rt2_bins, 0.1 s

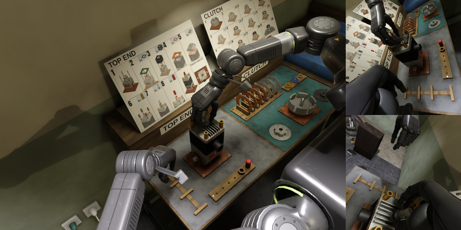R 422 7 1087, -3 4 -100, 16 99 3, 28, tips 15 25 124, 24 68 125, 6 68 125, -10 40 66, -21 39 60. L 338 238 1092, 0 0 -100, -50 87 0, 13, tips 15 -27 124, 15 -67 125, 7 -44 74, -10 -40 66, -22 -39 59. Base. Camera -42 435 1787, 58 -37 -72, -62 -78 -10

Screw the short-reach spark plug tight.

0 128 127 127 128 127 168 183 128 128 128 128 128 128 128 128 128 128 128 128 128 128 128 128 128 128 128 128 128 221 128 128 128 128 128 128 128 128 128 128 128 128 128 128 128 128 128 128
